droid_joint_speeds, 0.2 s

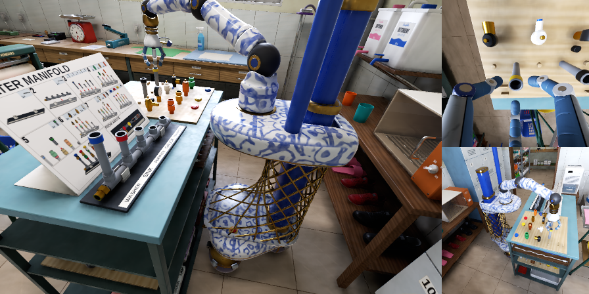R joints 35 60 13 42 -11 76 -84, 615 -329 946, 5 -2 -100, 53 85 1, 51, tips 0 -33 147, 29 16 147, -29 17 146. Torso joints 523. Base. Camera 99 754 1235, 9 -81 -58, -99 -16 6

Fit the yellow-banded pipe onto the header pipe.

[0.01, 0.03, -0.01, 0.13, 0.00, -0.15, 0.02, 0.70, 0.000, 0.013, 0.000, -0.012, -0.007, 0.000, 0.008, -0.004, 0.000, 0.000, 0.000, 0.000, 0.00]
